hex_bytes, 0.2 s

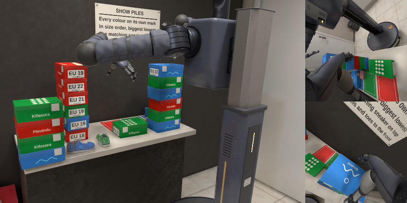R 83 87 1418, 3 100 -4, -57 5 82, 96, tips 15 -25 115, 21 119 116, 4 120 117, -12 120 113, -28 116 93. L -161 191 1292, 1 91 41, -95 -12 29, 96, tips 15 25 116, 21 -119 116, 4 -119 118, -12 -120 114, -28 -114 95. Base. Camera 508, 1 23 97, 100 -4 0

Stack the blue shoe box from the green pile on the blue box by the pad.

8008008008008008000008008008008008008008008008008008008008008008008666DA9D58D47D19B3000800800800800800800800800800800800800800800800800800800
